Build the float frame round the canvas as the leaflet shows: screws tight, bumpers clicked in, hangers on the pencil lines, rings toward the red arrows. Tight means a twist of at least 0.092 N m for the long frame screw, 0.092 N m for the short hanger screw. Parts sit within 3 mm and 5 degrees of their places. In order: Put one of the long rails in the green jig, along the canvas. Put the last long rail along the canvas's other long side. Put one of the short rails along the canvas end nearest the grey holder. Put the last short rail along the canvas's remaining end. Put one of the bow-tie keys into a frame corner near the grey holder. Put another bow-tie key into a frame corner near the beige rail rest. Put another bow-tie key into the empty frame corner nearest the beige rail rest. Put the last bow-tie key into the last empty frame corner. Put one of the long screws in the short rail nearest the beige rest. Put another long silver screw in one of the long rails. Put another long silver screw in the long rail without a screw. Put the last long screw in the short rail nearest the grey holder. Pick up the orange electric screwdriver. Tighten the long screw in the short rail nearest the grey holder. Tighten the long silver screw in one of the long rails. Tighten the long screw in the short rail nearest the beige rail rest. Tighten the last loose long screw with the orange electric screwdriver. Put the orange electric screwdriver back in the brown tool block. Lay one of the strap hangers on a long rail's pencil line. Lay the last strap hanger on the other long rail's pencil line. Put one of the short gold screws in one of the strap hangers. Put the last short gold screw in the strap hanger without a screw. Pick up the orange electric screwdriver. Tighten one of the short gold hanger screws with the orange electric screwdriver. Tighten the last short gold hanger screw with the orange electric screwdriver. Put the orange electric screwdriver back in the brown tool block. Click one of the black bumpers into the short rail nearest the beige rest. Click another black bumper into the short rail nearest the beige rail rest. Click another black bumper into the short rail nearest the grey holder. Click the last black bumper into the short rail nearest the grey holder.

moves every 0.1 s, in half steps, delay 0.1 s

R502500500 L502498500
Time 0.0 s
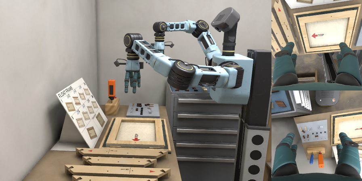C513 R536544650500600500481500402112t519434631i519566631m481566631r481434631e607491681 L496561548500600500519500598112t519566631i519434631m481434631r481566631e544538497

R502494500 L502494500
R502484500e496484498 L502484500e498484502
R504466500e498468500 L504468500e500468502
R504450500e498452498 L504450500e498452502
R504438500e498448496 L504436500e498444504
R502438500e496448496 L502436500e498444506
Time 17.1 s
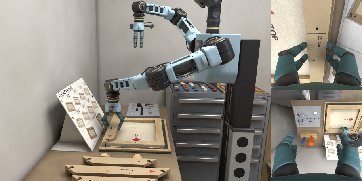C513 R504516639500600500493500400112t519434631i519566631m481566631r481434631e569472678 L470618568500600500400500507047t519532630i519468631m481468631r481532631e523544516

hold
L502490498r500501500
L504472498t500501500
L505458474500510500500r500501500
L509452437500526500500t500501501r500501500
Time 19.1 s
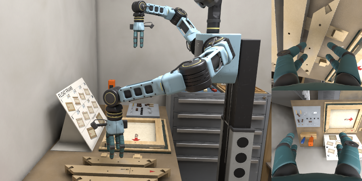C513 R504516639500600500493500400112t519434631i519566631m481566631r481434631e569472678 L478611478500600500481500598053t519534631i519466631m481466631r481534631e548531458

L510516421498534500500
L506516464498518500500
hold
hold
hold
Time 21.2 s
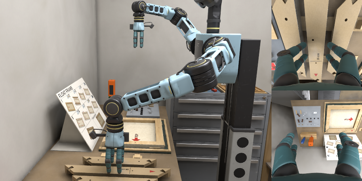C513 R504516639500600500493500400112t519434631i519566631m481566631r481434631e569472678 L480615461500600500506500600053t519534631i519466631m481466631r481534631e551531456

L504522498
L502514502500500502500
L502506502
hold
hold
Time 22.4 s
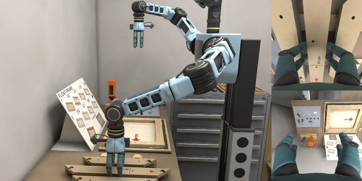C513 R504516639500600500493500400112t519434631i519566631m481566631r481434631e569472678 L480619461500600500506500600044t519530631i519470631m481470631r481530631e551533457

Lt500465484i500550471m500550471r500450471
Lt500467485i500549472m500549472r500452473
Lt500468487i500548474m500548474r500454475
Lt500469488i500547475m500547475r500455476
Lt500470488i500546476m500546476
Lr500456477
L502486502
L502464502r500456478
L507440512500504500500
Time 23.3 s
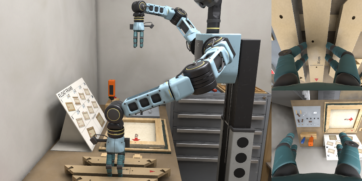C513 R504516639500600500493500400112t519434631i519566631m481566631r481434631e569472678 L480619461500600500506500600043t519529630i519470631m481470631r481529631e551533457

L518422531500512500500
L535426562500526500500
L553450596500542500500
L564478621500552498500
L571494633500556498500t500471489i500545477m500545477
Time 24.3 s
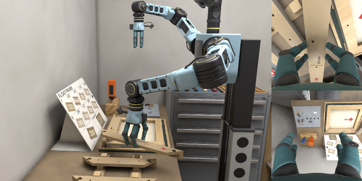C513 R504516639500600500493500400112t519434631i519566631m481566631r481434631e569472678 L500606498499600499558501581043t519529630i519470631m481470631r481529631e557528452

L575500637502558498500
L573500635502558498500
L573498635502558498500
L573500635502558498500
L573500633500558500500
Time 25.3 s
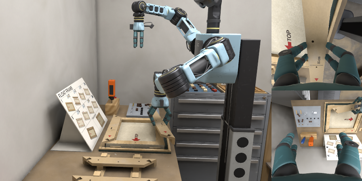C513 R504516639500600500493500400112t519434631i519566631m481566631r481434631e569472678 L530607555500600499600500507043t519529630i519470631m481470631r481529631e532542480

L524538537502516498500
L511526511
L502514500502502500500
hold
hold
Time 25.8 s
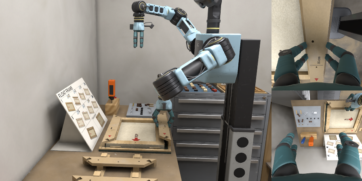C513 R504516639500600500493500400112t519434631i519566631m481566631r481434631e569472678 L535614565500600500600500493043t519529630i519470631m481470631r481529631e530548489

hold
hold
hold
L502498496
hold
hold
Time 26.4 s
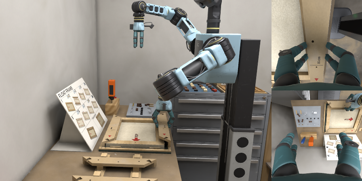C513 R504516639500600500493500400112t519434631i519566631m481566631r481434631e569472678 L535614565500600500600500493043t519529630i519470631m481470631r481529631e530547489

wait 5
L496502496
L490504494
L486506495
L486506497
L490506498
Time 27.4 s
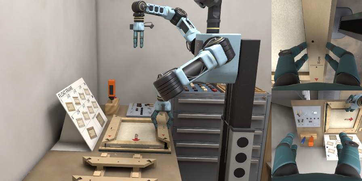C513 R504516639500600500493500400112t519434631i519566631m481566631r481434631e569472678 L533615564500600500600500493043t519529630i519470631m481470631r481529631e530547488

L496508500
L502506500
L504506498t499472490i501546476m501545476
L502504498
L502502500
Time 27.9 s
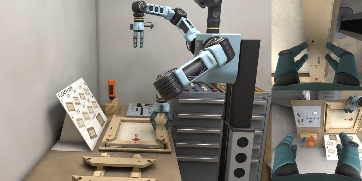C513 R504516639500600500493500400112t519434631i519566631m481566631r481434631e569472678 L532617564500600500600500493043t519529630i519470631m481470631r481529631e530548489

L502502500
L504500496
L504502496
L504502498
L504506498
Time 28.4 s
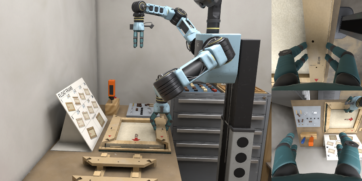C513 R504516639500600500493500400112t519434631i519566631m481566631r481434631e569472678 L532617564500600500600500493043t518529630i519470631m481470631r481529631e530548489

L504508498
L504508498
L504510498
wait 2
L504504496
L504500496
L504494496
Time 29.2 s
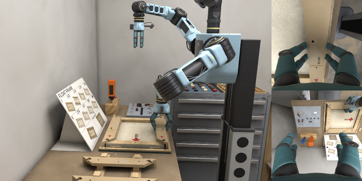C513 R504516639500600500493500400112t519434631i519566631m481566631r481434631e569472678 L533618564500600500600500493043t518529630i519470631m481470631r481529631e530548489

L504488498
L504484498
L502484498
hold
hold
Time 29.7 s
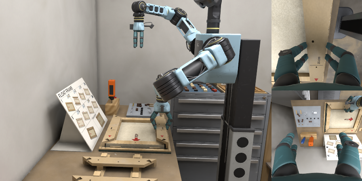C513 R504516639500600500493500400112t519434631i519566631m481566631r481434631e569472678 L533616564500600500600500493043t518529630i519470631m481470631r481529631e530547489

hold
hold
hold
hold
L502498502
L500498504
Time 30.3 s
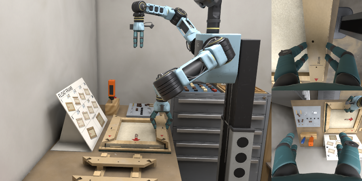C513 R504516639500600500493500400112t519434631i519566631m481566631r481434631e569472678 L533616564500600500600500493043t518529630i519470631m481470631r481529631e530547488

L500502502
L500504500
L502506498
L502506498
hold
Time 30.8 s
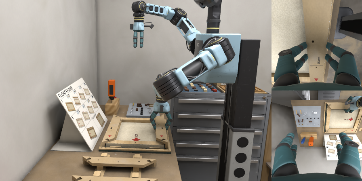C513 R504516639500600500493500400112t519434631i519566631m481566631r481434631e569472678 L532616564500600500600500493043t518529630i519470631m481470631r481529631e530548489

L502502500
L502502500
L504502498
hold
L504502498
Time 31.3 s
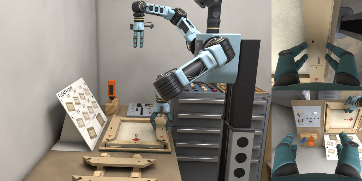C513 R504516639500600500493500400112t519434631i519566631m481566631r481434631e569472678 L533617564500600500600500493043t518529630i519470631m481470631r481529631e530548489

L504504500
L504506500
L504506500
L502506500
hold
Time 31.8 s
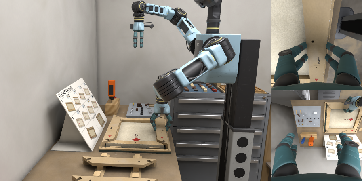C513 R504516639500600500493500400112t519434631i519566631m481566631r481434631e569472678 L533618564499600500600501493043t518529630i519470631m481470631r481529631e530548489

hold
hold
L500498500500500500500
hold
hold
hold
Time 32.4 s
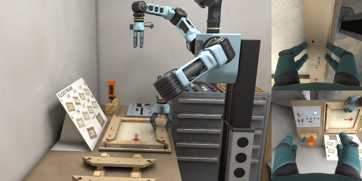C513 R504516639500600500493500400112t519434631i519566631m481566631r481434631e569472678 L533618564499600500600501493043t518529630i519470631m481470631r481529631e530548489

hold
L504500498t500481495i500533487m500533487r500469488
L504502498500500498500t500495499i500508498m500508498r500492498
L504504498t500501500i500498500m500498500r500502500
Lt500503500i500497500m500497500r500504500
Lt500503500i500497500m500497500
hold
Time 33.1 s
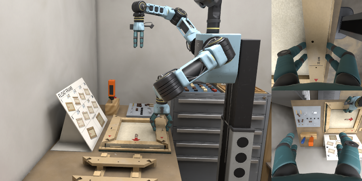C513 R504516639500600500493500400112t519434631i519566631m481566631r481434631e569472678 L533619564500600500600500493050t518532630i519466631m481466631r481532631e530549489

hold
Lt500501500r500501500
L502496500r500501500
L502484500t500501500
L498470492500496500500
L482456467500484500500
L465454436500468500500t500501500r500501500
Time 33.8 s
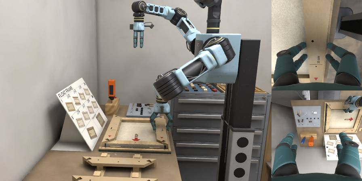C513 R504516639500600500493500400112t519434631i519566631m481566631r481434631e569472678 L532616564500600500600500495052t518534630i519465631m481465631r481534631e530547488

L445466405500452500500t500501500
L434486385498440500500t500501500
L426498373498434500500t500500501
L424500370498432500500
L424500370498432500500
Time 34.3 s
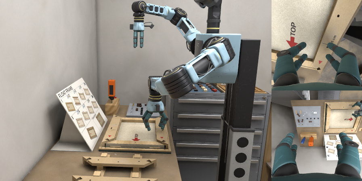C513 R504516639500600500493500400112t519434631i519566631m481566631r481434631e569472678 L519611542500600500594500533053t518535631i519465631m481465631r481534631e539539468

L424500372498432500500
L424502372498432500500
L426502371498432500500
L426502369498432500500
L426500371498432502500
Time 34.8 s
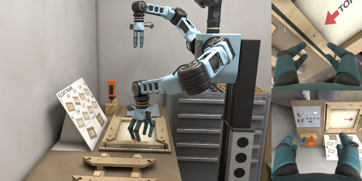C513 R504516639500600500493500400112t519434631i519566631m481566631r481434631e569472678 L504611517501600500570499572053t518534631i519465631m481465631r481534631e548534459

L424500372498432502500
L426500373498432502500
L428504377498434502500
L437508391498442502500
L456514424498460502500
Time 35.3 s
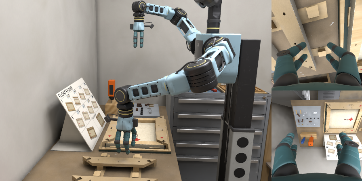C513 R504516639500600500493500400112t519434631i519566631m481566631r481434631e569472678 L487612489502600500525499597053t518534631i519465631m481465631r481534631e551532456

L476516459498478502500
L491512486
L500506498
L502502502498500500500
hold
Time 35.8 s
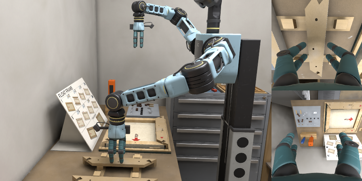C513 R504516639500600500493500400112t519434631i519566631m481566631r481434631e569472678 L481614479501600500507500600053t518534631i519465631m481465631r481534631e550533458

hold
L502498502
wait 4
L502498502
hold
hold
L504512500500500502500
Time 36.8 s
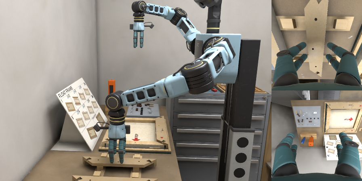C513 R504516639500600500493500400112t519434631i519566631m481566631r481434631e569472678 L481615479501600500507500600053t518534631i519465631m481465631r481534631e549533458

L508524498
L508528496
L506522498500500502500
L502512500
hold
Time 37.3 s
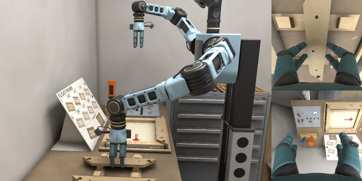C513 R504516639500600500493500400112t519434631i519566631m481566631r481434631e569472678 L482619479500600500507500600053t518534631i519465631m481465631r481534631e550534458

hold
hold
Lt500495500i500505501m500505501r500495501
Li500505501
Lt500495500i500505500m500505500
Lt500499500i500501500m500501500r500499500
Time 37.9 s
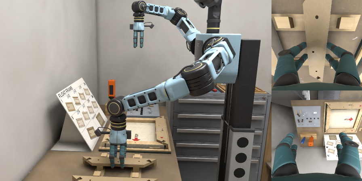C513 R504516639500600500493500400112t519434631i519566631m481566631r481434631e569472678 L482620479500600500507500600044t518530631i519469631m481469631r481530631e550535458

Lt500486496i500522494m500522494r500479494
Lt500472490i500541483m500541483r500460483
Lt500464483i500551470m500551470r500449470
Lt500466485i500550471m500550472r500452472
Lt501468487i500549473m500549473r500454474
Lt501469487i500548474m500548474r500455475
Lt500470488i500547475m500547475r500455476
Lm500547476r500456477
L502494500t500471488i500546476
L502476500m500546476
L504452506t500471489i500547476r500457478
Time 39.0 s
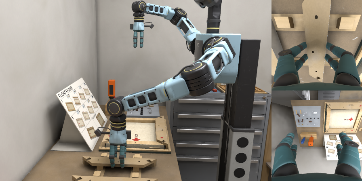C513 R504516639500600500493500400112t519434631i519566631m481566631r481434631e569472678 L482619479500600500507500600043t518528630i519469631m481469631r481528631e550534458

L507428528
L511418556
L517438597e486484505
L520466629
L525490651
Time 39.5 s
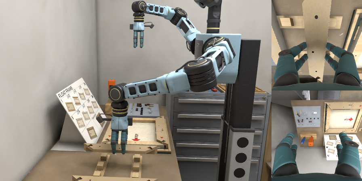C513 R504516639500600500493500400112t519434631i519566631m481566631r481434631e569472678 L484606489499600500507500600043t518528630i519469631m481469631r481528631e549531457

L526498659
L526498659
L528498657
L528498657502500500500
L528498657
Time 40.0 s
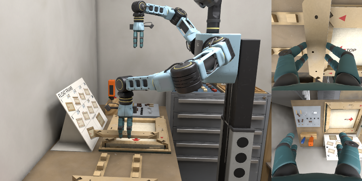C513 R504516639500600500493500400112t519434631i519566631m481566631r481434631e569472678 L488606519500600499506501600043t518528630i519469631m481469631r481528631e540535466

L528498657
L528498657e443520603
L526498655
L526498655
L528498655
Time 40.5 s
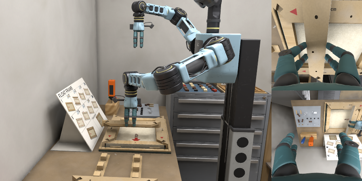C513 R504516639500600500493500400112t519434631i519566631m481566631r481434631e569472678 L494606554500600500506500600043t518528630i519469631m481469631r481528631e528540486

L528498655
L528498655
L526498655
L526498655
L525500649
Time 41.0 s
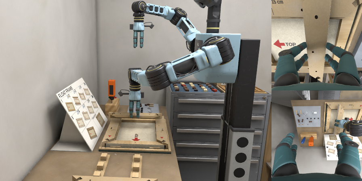C513 R504516639500600500493500400112t519434631i519566631m481566631r481434631e569472678 L500606591501600499506501600043t518528630i519469631m481469631r481528631e523543522

L522516625
L519532595
L511540554
L505534522
L500520502
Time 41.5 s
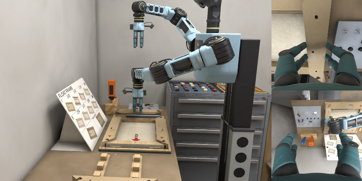C513 R504516640500600500493500400112t519434631i519566631m481566631r481434631e569471678 L504612614501600499506501600043t518528630i519469631m481469631r481528631e531543544

L500508496
hold
hold
hold
hold
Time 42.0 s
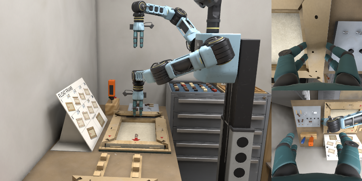C513 R504516639500600500493500400112t519434631i519566631m481566631r481434631e569472678 L503614614500600500506500600043t518528630i519469631m481469631r481528631e531543544

hold
L502498494
L502498492
L502498494
hold
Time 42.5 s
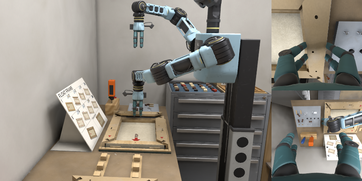C513 R504516639500600500493500400112t519434631i519566631m481566631r481434631e569472678 L503614613500600500506500600043t518528630i519469631m481469631r481528631e531543543

hold
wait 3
L506502490
L507506482500502498500
L507508480
L505508482
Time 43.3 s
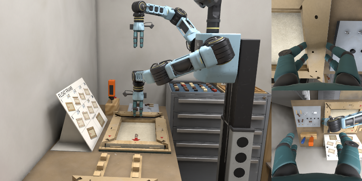C513 R504516639500600500493500400112t519434631i519566631m481566631r481434631e569472678 L504614613500600500507500600043t518528630i519469631m481469631r481528631e530544542

L503506488
L502504490
L502502494
L502502496
L502504496
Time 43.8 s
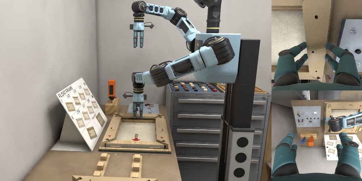C513 R504516639500600500493500400112t519434631i519566631m481566631r481434631e569472678 L504616610501600500507500600043t518528630i519469631m481469631r481528631e529545540

L502504496
L502506498
L502506498
L502506498
L502506498
